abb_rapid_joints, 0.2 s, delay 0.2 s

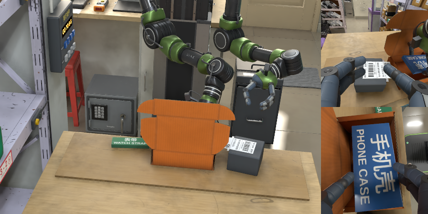R joints -44 28 65 -41 -76 -139, 548 89 117, 0 -35 -94, -100 0 0, 71, tips 0 -44 145, 12 41 146, -12 47 147. L joints 42 -10 110 73 -105 23, 489 303 215, 86 -28 -42, -31 -95 0, 31, tips 0 25 146, 12 -24 147, -12 -24 147. Torso joints 770. Base. Camera 2180 101 1116, -87 -7 -49, -10 99 4
T_ROB_R: MoveAbsJ [-44.3,28.0,65.0,-41.0,-76.3,-139.0], vmax, fine, tool0;
T_ROB_R: g_MoveTo 70.7;
T_ROB_R: Set_thumb [0.0,-43.8,145.2];
T_ROB_R: Set_index [11.5,40.7,146.3];
T_ROB_R: Set_middle [-11.5,47.3,146.8];
T_ROB_L: MoveAbsJ [41.8,-9.7,110.1,73.2,-105.3,22.8], vmax, fine, tool0;
T_ROB_L: g_MoveTo 31.2;
T_ROB_L: Set_thumb [0.0,24.7,145.7];
T_ROB_L: Set_index [11.5,-23.6,146.8];
T_ROB_L: Set_middle [-11.5,-23.6,146.8];
Set_torso [769.6];
Set_base [0.0,0.0,0.0];

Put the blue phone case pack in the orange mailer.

T_ROB_R: MoveAbsJ [-44.3,31.6,51.4,-45.5,-71.1,-133.7], vmax, fine, tool0;
T_ROB_R: g_MoveTo 56.0;
T_ROB_R: Set_thumb [0.0,-30.8,144.1];
T_ROB_R: Set_index [11.5,35.6,146.0];
T_ROB_R: Set_middle [-11.5,33.2,145.9];
T_ROB_L: g_MoveTo 31.6;
T_ROB_L: Set_thumb [0.0,25.0,145.8];
T_ROB_L: Set_index [11.5,-23.5,146.7];
T_ROB_L: Set_middle [-11.5,-23.5,146.7];
